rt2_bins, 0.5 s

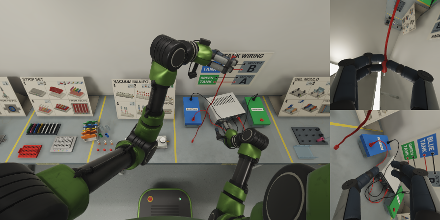R 468 -295 1087, 82 21 -54, 57 -22 79, 25, tips 0 -22 145, 12 21 146, -12 21 146. L 498 -223 1498, -5 -96 -28, 96 3 -27, 4, tips 0 11 128, 12 -10 130, -12 -11 130. Base. Head 0 57. Camera 103 -2 1828, 54 0 -84, 0 -100 0

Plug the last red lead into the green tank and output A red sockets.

0 111 154 73 173 147 122 203 128 128 128 128 128 128 128 128 128 130 158 117 128 128 128 255 128 128 128 128 128 128 128 128 128 128 128 128 128 128
